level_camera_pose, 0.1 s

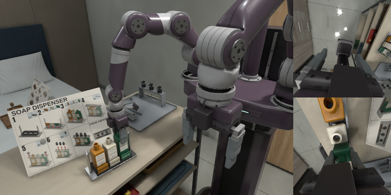R -144 571 732, 0 100 0, -62 0 78, 48. L 123 309 347, 0 100 0, -69 0 73, 94. Base. Camera 692, -2 45 89, 100 4 0
R464643433500600500438500578048 L531577337500600500431500573094 B500500500

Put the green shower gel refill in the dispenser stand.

R464645433500600500438500579038
